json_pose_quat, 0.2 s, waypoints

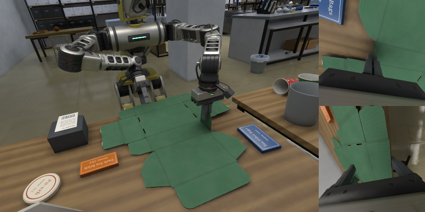R 354 -69 48, 64 0 -77, -77 0 -64, 100. L 583 113 59, 0 0 -100, 0 -100 0, 2. Base. Camera 1047 -221 448, -82 26 -51, 35 94 -8
{"right": {"position": [0.354, -0.069, 0.048], "rotation": [0.242, -0.665, 0.664, -0.241], "gripper": 0.100}, "left": {"position": [0.583, 0.113, 0.059], "rotation": [0.001, 1.000, 0.000, 0.001], "gripper": 0.002}, "base": [0.000, 0.000, 0.000]}

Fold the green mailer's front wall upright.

{"right": {"position": [0.354, -0.068, 0.048]}, "left": {"position": [0.583, 0.113, 0.060], "rotation": [0.001, 1.000, -0.001, 0.000], "gripper": 0.080}, "base": [0.001, 0.000, 0.000]}
